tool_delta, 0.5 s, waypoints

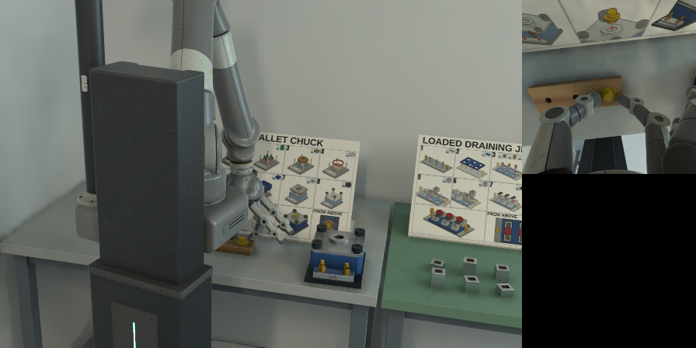R -26 773 1674, 4 100 -2, 92 -4 -38, 28, tips 0 -27 176, 30 124 157, 0 24 178, -30 124 157. Base. Camera 1575, 1 34 94, 100 -3 0

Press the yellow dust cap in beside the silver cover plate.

R500500507500500500501t500501500i500500500m500498500 B500500500
